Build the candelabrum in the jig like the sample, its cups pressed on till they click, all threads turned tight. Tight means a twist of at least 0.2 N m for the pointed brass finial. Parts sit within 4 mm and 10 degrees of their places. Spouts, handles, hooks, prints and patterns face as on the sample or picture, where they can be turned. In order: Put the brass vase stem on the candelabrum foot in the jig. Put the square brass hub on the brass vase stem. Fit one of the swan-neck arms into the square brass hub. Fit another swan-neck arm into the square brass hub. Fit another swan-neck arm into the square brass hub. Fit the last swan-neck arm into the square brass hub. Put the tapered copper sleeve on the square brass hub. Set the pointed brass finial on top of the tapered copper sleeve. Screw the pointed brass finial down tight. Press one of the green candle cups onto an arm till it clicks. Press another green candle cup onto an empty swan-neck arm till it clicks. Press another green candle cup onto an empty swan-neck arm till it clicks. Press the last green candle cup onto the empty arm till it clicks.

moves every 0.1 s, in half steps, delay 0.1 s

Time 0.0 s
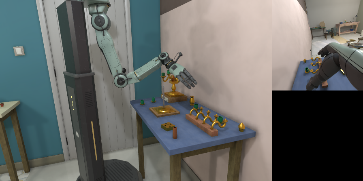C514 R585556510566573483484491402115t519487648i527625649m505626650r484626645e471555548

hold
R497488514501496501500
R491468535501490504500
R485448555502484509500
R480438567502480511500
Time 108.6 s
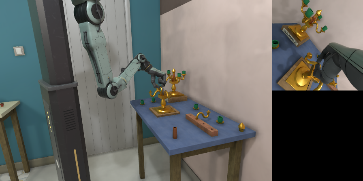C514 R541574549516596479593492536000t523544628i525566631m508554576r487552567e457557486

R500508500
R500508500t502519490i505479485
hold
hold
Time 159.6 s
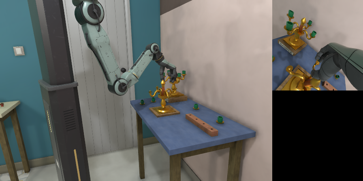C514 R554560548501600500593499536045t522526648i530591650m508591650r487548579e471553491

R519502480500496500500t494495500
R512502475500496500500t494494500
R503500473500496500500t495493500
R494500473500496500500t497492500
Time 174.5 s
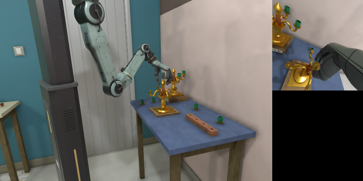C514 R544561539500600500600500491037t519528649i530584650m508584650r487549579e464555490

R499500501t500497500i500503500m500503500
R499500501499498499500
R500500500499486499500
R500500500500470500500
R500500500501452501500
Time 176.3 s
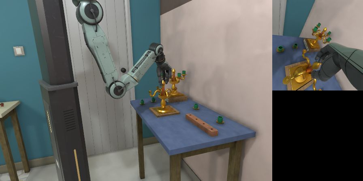C514 R544561539501600500557500582043t519525649i530587650m508587650r487549579e468555482

R499502499
Rt500504500i500496500m500495500
Rt500504500i500496500m500495500
Ri500496500m500495500
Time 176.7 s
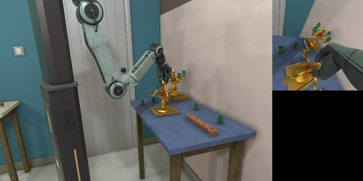C514 R544561539500600500558500582033t519530649i530583650m508582650r487549579e468555482

Rt500504500i500496500m500499500
Rt500504500i500496500m500501500
Rt500504500i500501500
Rt501505499i500497499m500496499
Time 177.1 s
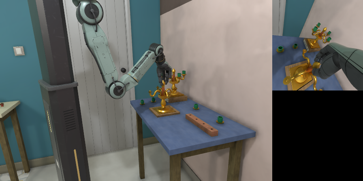C514 R544561539500600500558500582026t519534649i531579650m508580650r487549579e468555482

R500500500500508500500t502519494i499489497m499489496r500500497
R501500501500518500500t504532488i498482495m499482493
R500500500500528500500t504533487i497482494m499483493r500500496
R500498500500536500500t504526491i498487496m500488495r500500497
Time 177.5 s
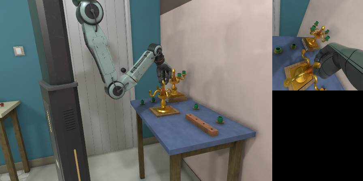C514 R544562539500600500565500576021t518537648i531577649m508577649r487549577e467555482

R500498500500540500500t506530488i497486495m499486494r500500497
R501498499500538500500t509533487i497484495m499483493r500500497
R501498499500532500500t511535485i497484494m499482492r500501497
R501498499500524500500r500501497
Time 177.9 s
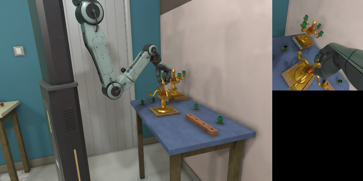C514 R544562539499600501583500555021t514537648i531576649m508578650r487549573e463556482

R503498497499514499500t513535485m499481492r500501497
Rr500501497
R501498499
Rt514535486r500501498
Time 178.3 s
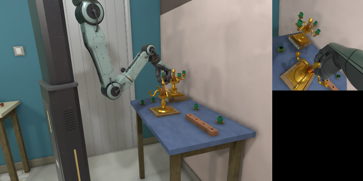C514 R544562539500600500588500548021t514537647i531576649m509578650r487550569e462556483

Rt510521493i498490497m498486495
Rt504509498i499496499m499495499r500500501
Rt499500500i500501500m501500500
Rt500500499m501501500
Rt501500500i500501500
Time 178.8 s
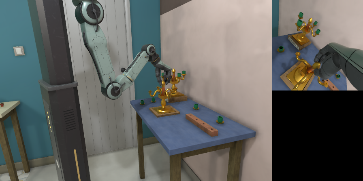C514 R544561539500600500588500548024t513535648i532577649m509580650r487551569e462556483

Rt501500500i500501500m500501500
Rt501498500i500503500m500503500
Rt502492500i499508500m499507499r500499503
Rt504489500i499512500m499509499r500499506
Rt504488501i499512501m499510500r500498507
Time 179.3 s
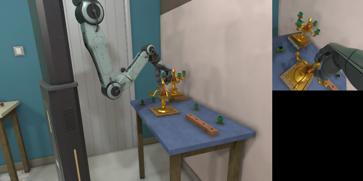C514 R544561539500600500588500548040t515528648i531586649m509587649r487550572e462556483

R500498500t503498501i500502501m500501501r500499506
R500488500i500498500r500499504
R500476500t502503500i500496500m500496500r500500503
R500464500
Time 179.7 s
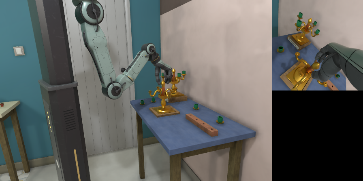C514 R544559539500600500588500548045t518525649i531589650m508588650r487548578e463556483

R500458500t501500500
R500456500
R500462500
R500480500
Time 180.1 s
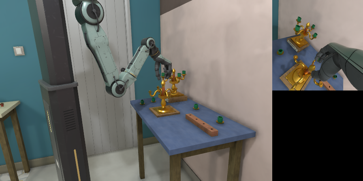C514 R544550539500600500588499548043t519525649i531587650m508588650r487549579e468554487

R500494500
hold
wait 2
Rt500494501i499507501m499493496
Rt500482502i495521502m498478481
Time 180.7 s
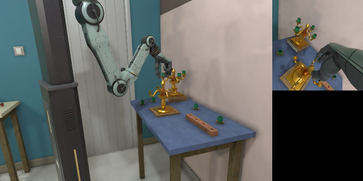C514 R544549539500600500588500548043t519525649i531588650m508587650r487549579e470554488

Rt500470500i495531500m499467458
Rt501470498i492525498m500477455
Rt501479497i493516496m501489467
Rt500490498m501499483
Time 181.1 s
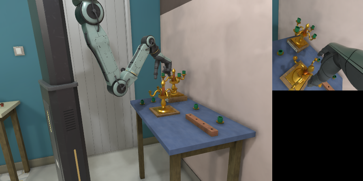C514 R544549539500600500588500548076t520492649i523620650m507554603r487549579e470554488

Rm501499490
hold
R494502503501502501500t500503501i500497501
R483506511506510503500t500507501i500493500
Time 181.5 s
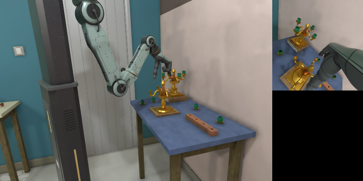C514 R544549539500600501588500547081t520487648i520622650m508553590r487549579e470554488

R469512520510518505500t500510501i499491500
R458518525513522505500t499510500i499491499
R451522529514526506500t500510500i500491500
R448526529515530505500t500510500i500490500
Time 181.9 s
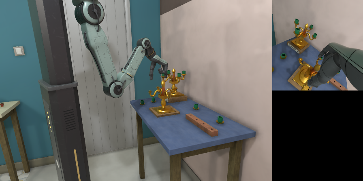C514 R535553545497599510595500532061t519500649i519609650m508553589r487549579e462556486

R451530529517530504500t500510500i500489495
R454532526517530504500t500510496i500489489
R455534525518530502500t500511489i500495491
R455538525518528502500t502510484i501497492
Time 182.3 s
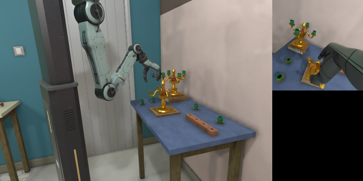C514 R524560552499597524600499508040t520515644i520595640m508553589r487549579e451558479

R455540525518528502500t502507492i500499499
R458542522518530499500t500507503i502489493m500500498r500500498
R461546522520530498500t499499501i501498497m500500501r500500501
R462550521520528498500t500502496i500500501m500500501r500500501
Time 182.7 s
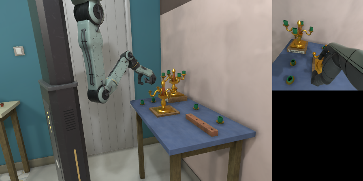C514 R515569557506593537599500485028t521523639i522587634m508553589r487549579e444558470

R462552521519528497500t501508493i500497503m500500498r500500498
R462552521519528497500t501515494i501488499m500499496
R464554523520528495500t501511496m500500496r500500496
R464558523519530494500t501504498i501495498m500500496r500500497
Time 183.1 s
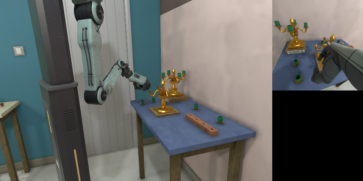C514 R508579562516587546594500467015t522533631i522582636m508552586r487549577e443558465

R465558524517528492500t500488501i500507497m500500499r500500499
R468560527519528491500t500491499i500507496m500500505r500500504
R473564530519528491500t499491498i499509496r500500505
R480566535516526491500t499494501i499507501
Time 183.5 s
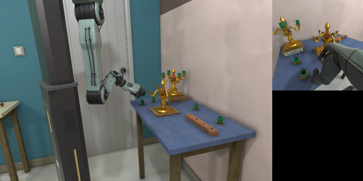C514 R501592568533578552585499447024t522526630i522586631m508552588r487548578e445558465

R489562538513522493500
R500548533507514496500
R507530526504508499500
R508516514
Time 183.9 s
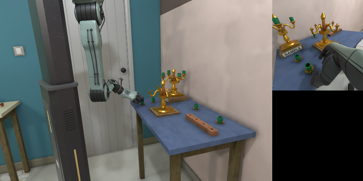C514 R500604575545572553576500435032t521521632i521592633m508552590r487549580e446558476

R507508507
hold
hold
hold
hold
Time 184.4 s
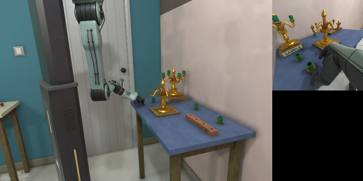C514 R501606577545572553576500435032t521521632i521592633m508552590r487549580e446558479

hold
R515512516499500499500t501504497i501497497
R528526534t501505497i501495497
R532528538
R528522531i500496500
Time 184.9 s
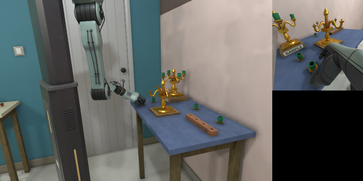C514 R504608581546572553576500435027t522524630i522589631m508552590r487549580e446557484

R515512516i500495500
Rt500501500i500495500
Rt500504500i500495500
Rt500505500i500495500
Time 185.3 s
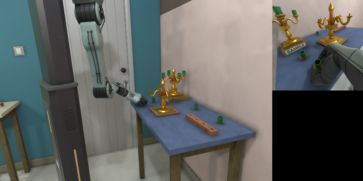C514 R508612585546572552576500435022t522526629i523583630m508552590r487549580e447557489

Ri500495500
R501500501t500503500i500495500
Rt500503500i501495500
Rt500499500i500499500
